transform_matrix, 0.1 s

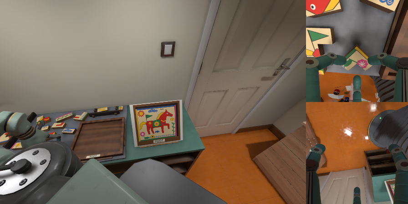R 266 -382 1098, 0 0 -100, 0 100 0, 142, tips 0 -82 147, 71 41 147, -71 41 147. L 33 656 828, 0 0 -100, 97 -23 0, 49, tips 0 33 134, 28 -16 134, -28 -16 133. Base. Camera 92 44 1415, 63 39 -67, 52 -85 0
right matrix: -1.000 0.003 -0.002 0.266 0.003 1.000 0.000 -0.382 0.002 0.000 -1.000 1.098; gripper: 0.142; thumb: 0.000 -0.082 0.147; index: 0.071 0.041 0.147; middle: -0.071 0.041 0.147
left matrix: 0.232 0.973 0.003 0.033 0.973 -0.232 0.002 0.656 0.002 0.003 -1.000 0.828; gripper: 0.049; thumb: 0.000 0.033 0.134; index: 0.028 -0.016 0.134; middle: -0.028 -0.016 0.133
base: 0.000 0.000 0.000

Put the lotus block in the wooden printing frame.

right matrix: -1.000 0.003 -0.003 0.266 0.003 1.000 -0.001 -0.382 0.003 -0.001 -1.000 1.098
left matrix: 0.233 0.972 0.004 0.033 0.972 -0.233 0.003 0.656 0.004 0.003 -1.000 0.803; gripper: 0.050; thumb: 0.000 0.033 0.133; index: 0.028 -0.016 0.133
